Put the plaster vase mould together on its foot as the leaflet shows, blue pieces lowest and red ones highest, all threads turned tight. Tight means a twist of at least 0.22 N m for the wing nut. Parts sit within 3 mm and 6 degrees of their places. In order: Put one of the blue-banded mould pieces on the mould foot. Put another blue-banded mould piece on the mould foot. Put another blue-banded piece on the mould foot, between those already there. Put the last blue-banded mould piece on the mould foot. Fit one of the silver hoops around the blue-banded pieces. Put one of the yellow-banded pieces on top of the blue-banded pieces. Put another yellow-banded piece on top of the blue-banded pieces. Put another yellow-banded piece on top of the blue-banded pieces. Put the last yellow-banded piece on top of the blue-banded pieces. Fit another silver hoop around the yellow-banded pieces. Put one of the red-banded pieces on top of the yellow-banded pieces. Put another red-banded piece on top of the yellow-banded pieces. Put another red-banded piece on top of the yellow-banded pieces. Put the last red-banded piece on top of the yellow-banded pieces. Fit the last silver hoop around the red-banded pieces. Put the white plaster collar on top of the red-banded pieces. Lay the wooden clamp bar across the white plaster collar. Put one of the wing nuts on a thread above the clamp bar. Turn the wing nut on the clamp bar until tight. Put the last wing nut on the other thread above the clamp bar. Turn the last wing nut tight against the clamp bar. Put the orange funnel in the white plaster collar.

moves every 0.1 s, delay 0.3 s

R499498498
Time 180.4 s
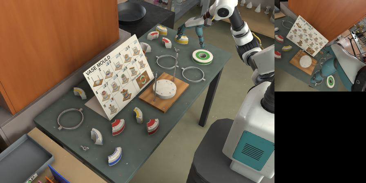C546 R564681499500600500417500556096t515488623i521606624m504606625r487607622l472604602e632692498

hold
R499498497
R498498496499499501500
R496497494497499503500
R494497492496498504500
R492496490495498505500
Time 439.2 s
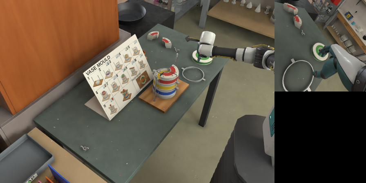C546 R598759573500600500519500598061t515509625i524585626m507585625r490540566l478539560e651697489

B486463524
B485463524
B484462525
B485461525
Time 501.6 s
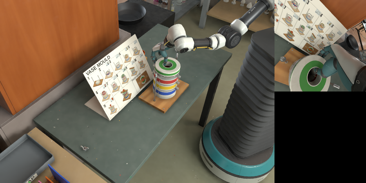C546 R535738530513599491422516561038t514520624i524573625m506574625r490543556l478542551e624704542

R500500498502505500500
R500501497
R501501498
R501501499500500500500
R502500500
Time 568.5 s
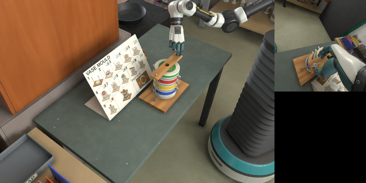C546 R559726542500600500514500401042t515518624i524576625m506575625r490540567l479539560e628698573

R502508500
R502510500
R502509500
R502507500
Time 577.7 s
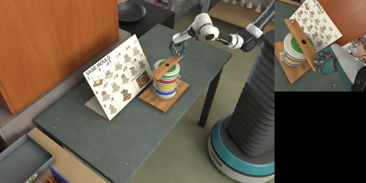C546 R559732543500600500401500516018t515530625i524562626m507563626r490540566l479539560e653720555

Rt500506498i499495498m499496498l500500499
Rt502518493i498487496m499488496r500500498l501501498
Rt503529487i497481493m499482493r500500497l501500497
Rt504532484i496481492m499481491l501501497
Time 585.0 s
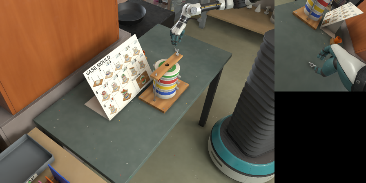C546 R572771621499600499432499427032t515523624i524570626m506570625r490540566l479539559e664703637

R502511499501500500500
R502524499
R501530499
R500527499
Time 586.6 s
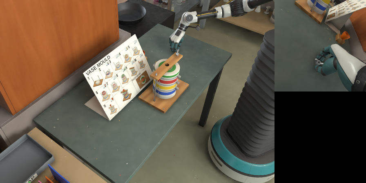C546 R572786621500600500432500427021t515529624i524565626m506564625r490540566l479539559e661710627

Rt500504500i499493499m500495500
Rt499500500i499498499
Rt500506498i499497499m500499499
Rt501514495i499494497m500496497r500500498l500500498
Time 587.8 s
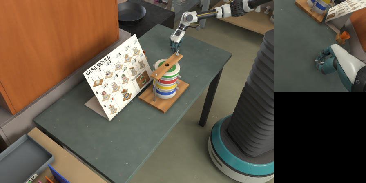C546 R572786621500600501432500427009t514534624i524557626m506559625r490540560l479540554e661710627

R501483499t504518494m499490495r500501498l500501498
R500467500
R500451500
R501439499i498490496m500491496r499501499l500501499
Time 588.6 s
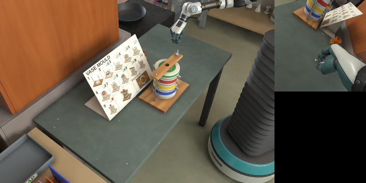C546 R572762622500600501432501427008t515534624i524557626m506558625r490542557l478542551e665696642

R500484498
hold
hold
hold
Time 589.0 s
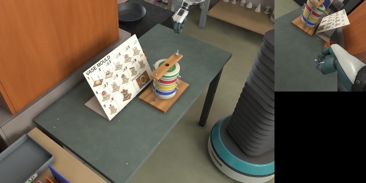C546 R572748621500600501432501427008t515534624i524557625m506558625r490543556l478542551e665682648

B501500501
B506501510
R501498499 B517503525
B528505543
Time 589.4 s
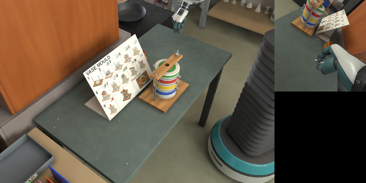C546 R572748621500600501432501427008t515534624i524557625m506558625r490543556l478542551e664682648

B537507555
B541509561
B539508559
B533507551
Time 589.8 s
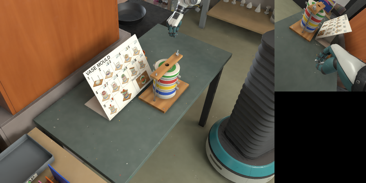C546 R556747599500600500440500420008t515534624i524557625m506558625r490543556l478542551e644683636

B523505536
B512503519
hold
hold
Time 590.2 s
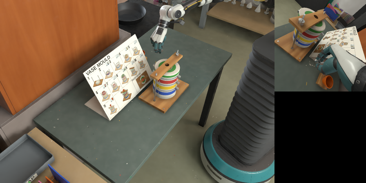C546 R535748564500600501453501412008t515534624i524557625m506558625r490543556l478542551e619681616

hold
hold
hold
hold
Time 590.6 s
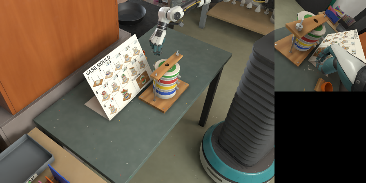C546 R536747564500600501454501411008t515534624i524557625m506558625r490543556l478542551e617680615

hold
Rt505518494
hold
hold
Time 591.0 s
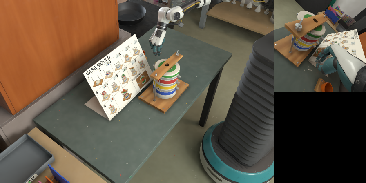C546 R535748563500600501454501411008t515534624i524557625m506558625r490543556l478542551e617681614

R497493492500500501500
R491487483500500502500
R482477469499500503500
R475469459500499504500
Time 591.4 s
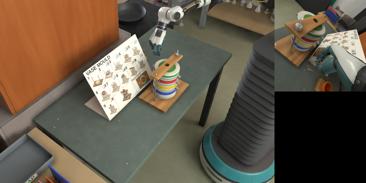C546 R535747563499600501453500411009t516534624i524557626m506558625r490543556l478542551e617682614

R474464451500493504500
R479463449501485503500
R488465447501479503500
R496467446501476504500
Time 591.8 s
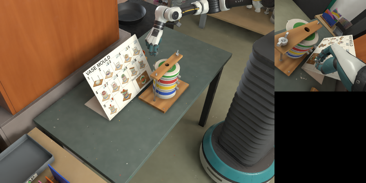C546 R526736549495600500456498410008t516534624i524557626m506558625r490543556l478542551e611697598

R504474444500476503500
R510481442500478500500t502516495m500493497
R514490442500481496500t501512496i498492497m500495498
R514497445501483495500
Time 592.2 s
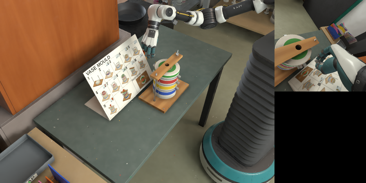C546 R522725527491600499486497401008t517534624i524557626m506558625r490543556l478542551e601699572

R512505457502487495500i498493497
R509509471502492496500
R506506488501497498500t503514495i498492497m499494497
R504501497
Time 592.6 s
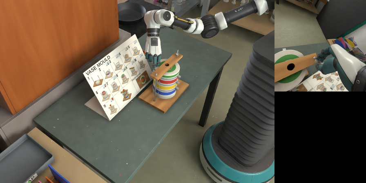C546 R527724505497600498510499401009t515534624i524557625m506558625r490543556l478542551e597696549

hold
R502498500500500500500
hold
Rt502512496i498492497m500495498
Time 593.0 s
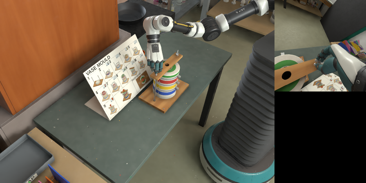C546 R529726502499600499513499401009t516534624i524558625m505558625r490543556l478542551e597695546

R501500500
R500502500499500500500
R500504501
R500504500
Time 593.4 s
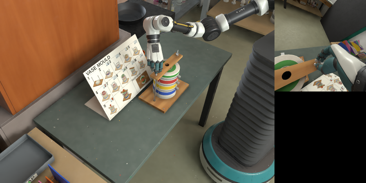C546 R528726502500600499513499401009t516534624i524558625m505558625r490543556l478542551e597695545

R501504500
R502502499
R502502500
R502502500
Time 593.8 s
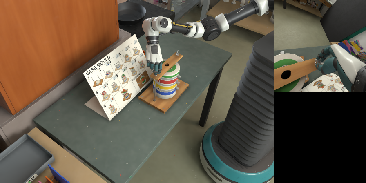C546 R528728502500600498513498401009t516534624i524558625m505558625r490543556l478542551e597695545

R502502500
Rt501513496
Rt502515495i498491497m500494497
Rt502517494i498490496m500493496
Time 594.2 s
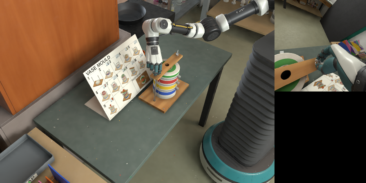C546 R528729502499600498513498401009t516534624i524557625m505558625r490543556l478542551e597695545

Rt502518494m500492496
hold
R502499500
R502497500
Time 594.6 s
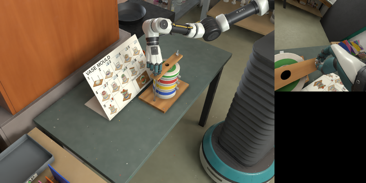C546 R528729502499600498513498401008t515534624i524557625m505558624r490543556l478542551e597695545

R503497501
R504498502
R504499502
R503500501
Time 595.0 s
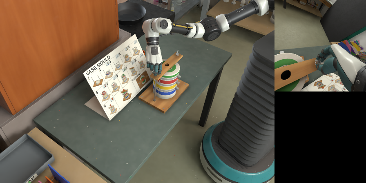C546 R528729502500600498513498401008t515534624i524557625m505558624r490543556l478542551e597695545

R501500500
hold
hold
R501498499
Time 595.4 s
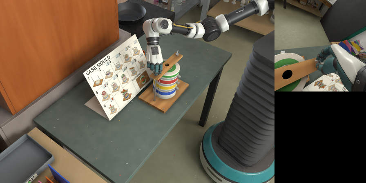C546 R528730503500600498513498401008t514535624i524557625m505558624r490543556l478542551e598696546

R502498499t503515495i498491497m500493497
R503498499t503512497i498493498m501495498
hold
R503498500
R503498501t502513496
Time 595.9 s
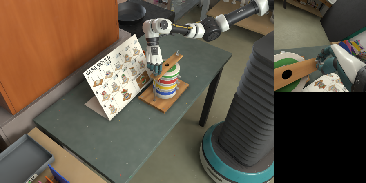C546 R528730502500600498513498401008t515534624i524557625m505558624r490543556l478542551e598696545

hold
R502498501
R502498501t503514495i498492497m499493497
R501498501
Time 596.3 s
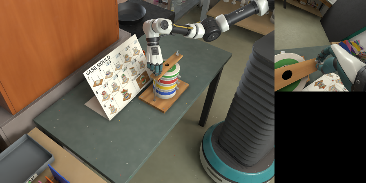C546 R528730502500600498513498401009t515534624i524557625m506558625r490543556l478542551e598696546

Rt503514495i498491497
R501498500t503514495
R502499499
hold
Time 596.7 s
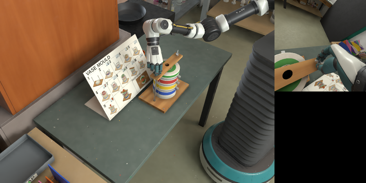C546 R528730503500600498513498401009t515535624i524558626m506559625r490543556l478542551e598696546

hold
hold
R502499500
hold
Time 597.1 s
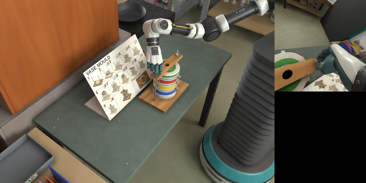C546 R528730503500600498513498401009t515535624i524557626m505558625r490543556l478542551e598696546

R502500500
R502500500500501501500
R502499500500506501500t502515495i498490496m500492497
R502499500500513500500m500493497
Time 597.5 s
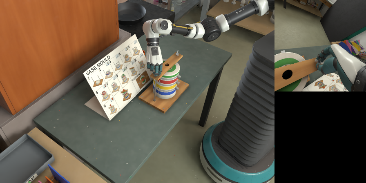C546 R528731502500600498513498401009t515535624i524557626m505559625r490543556l478542551e598696546

R502499500500518500500t503516494m500492496
R502499500500520500500t504518494i498490496
R502498500500520500500t504515495i498492497m500493497
R502498500500517500500t503512497i498494498m500494498
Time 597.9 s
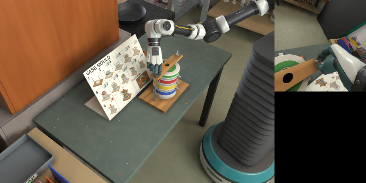C546 R528731502499600498499498400008t514534624i524556625m506559625r490543556l478542551e600701549

R502498500500510500500t501504499i499498499m500498499
Rt500499500i500501500m500501500
Rt500497500i500503500m500503500
Rt501495500i500505500m500505500
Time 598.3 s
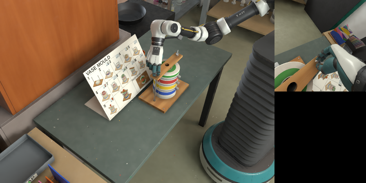C546 R529731502499600498476498403009t514534624i524557625m506559625r490543556l478542551e604706552

Rt501483500i501518500m500516500r500498504l500498504
Rt501487500i500518499m500515500r500499503l500499503
Ri500512500m500510500r500498507l501498506
Ri499503500m500502500r500499504
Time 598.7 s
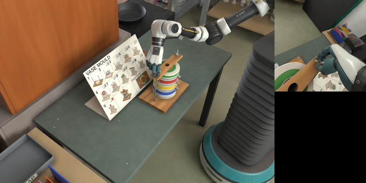C546 R529731502499600499476498403023t514527624i524564626m506566625r490543557l478541551e604706552

Rr500500504l500500503
R501498498r500500502l500500502
R499498494501501500500r500500502l500500502
R498497490
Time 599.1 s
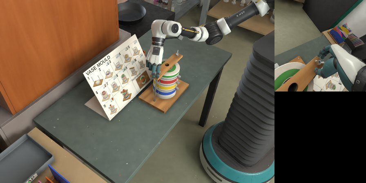C546 R529731502499600499476498403042t515518624i524576625m506576625r490541563l479539557e604706552

R504497487501500499500r500500502
R510498488r500499501
R511498486r500499501
R507498485
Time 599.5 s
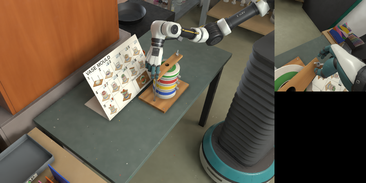C546 R528731499500600500475499403042t515518624i524575625m506575625r490541565l478539559e603705548

R501498483
R495498483t503504500
R489498487t503506500
R485498492t501508500
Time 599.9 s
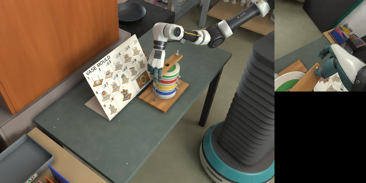C546 R530731494500600500475500403047t513514624i524575625m506575625r490540566l478539559e605706544

R484498500t498508500
R485498507500500501500t496507500
R489498513t495505499
R494499517t494502499
